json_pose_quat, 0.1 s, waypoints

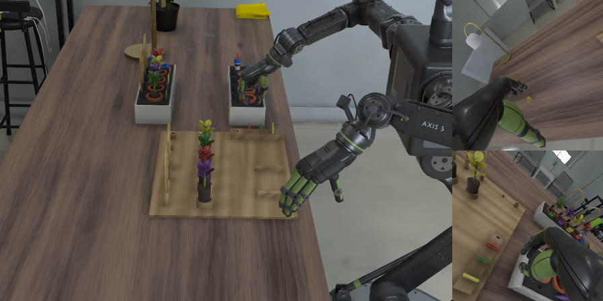R 440 -380 101, 2 0 -100, 100 -2 2, 13, tips 15 32 124, 24 61 125, 7 61 125, -10 40 66, -21 40 59. L 367 421 258, 0 0 -100, -96 -26 0, 96, tips 15 12 123, 21 -106 124, 4 -106 125, -13 -107 122, -28 -104 102. Base. Camera 576 1562 1008, -3 -87 -49, -100 1 3
{"right": {"position": [0.440, -0.380, 0.101], "rotation": [0.009, 0.714, 0.700, 0.009], "gripper": 0.013, "thumb": [0.015, 0.032, 0.124], "index": [0.024, 0.061, 0.125], "middle": [0.007, 0.061, 0.125], "ring": [-0.010, 0.040, 0.066], "little": [-0.021, 0.040, 0.059]}, "left": {"position": [0.367, 0.421, 0.258], "rotation": [0.001, -0.795, 0.607, -0.002], "gripper": 0.096, "thumb": [0.015, 0.012, 0.123], "index": [0.021, -0.106, 0.124], "middle": [0.004, -0.106, 0.125], "ring": [-0.013, -0.107, 0.122], "little": [-0.028, -0.104, 0.102]}, "base": [0.000, 0.000, 0.000]}

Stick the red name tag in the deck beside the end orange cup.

{"right": {"position": [0.451, -0.319, 0.084], "rotation": [0.006, 0.711, 0.703, -0.001], "gripper": 0.014, "thumb": [0.015, 0.032, 0.125], "ring": [-0.010, 0.040, 0.065], "little": [-0.022, 0.040, 0.059]}, "left": {"position": [0.366, 0.421, 0.259]}}
